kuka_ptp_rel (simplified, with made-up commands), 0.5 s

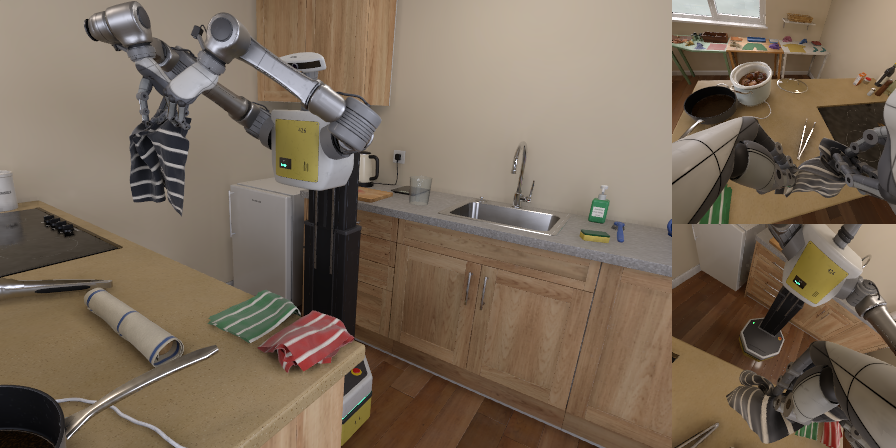R joints 119 28 -105 39 -37 106 43, 667 -16 1347, 38 0 -93, -91 17 -37, 0, tips 18 45 133, 25 59 136, 6 58 135, -11 53 131. L joints 83 56 -40 102 93 -87 86, 659 112 1357, -24 -59 -77, -94 -7 35, 0, tips 17 -44 136, 27 -54 136, 7 -55 136, -11 -52 132. Torso joints 804. Base. Camera 1222 1023 1400, -77 -58 -28, -61 79 4

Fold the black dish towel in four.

R: GRIP(46.3)
R: SET_thumb({thumb_x -5.2, thumb_y -36.9, thumb_z 4.0})
R: SET_index({index_x 1.8, index_y 32.7, index_z 3.6})
R: SET_middle({middle_x 0.4, middle_y 27.8, middle_z 1.5})
R: SET_ring({ring_x 0.0, ring_y 28.0, ring_z 0.2})
